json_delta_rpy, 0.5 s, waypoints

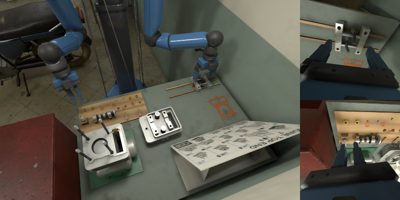R 367 -197 119, 39 16 -91, -38 92 0, 21. L 273 463 62, 14 2 -99, -18 98 0, 94. Base. Camera 803 72 714, -54 9 -84, 15 99 1

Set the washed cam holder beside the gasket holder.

{"right": {"position": {"x": 0.1, "y": -0.1, "z": 0.0}}, "left": {"position": {"x": -0.2, "y": -0.8, "z": -41.1}}, "base": {"forward": 0.0, "left": -0.1, "turn_left": 0.0}}
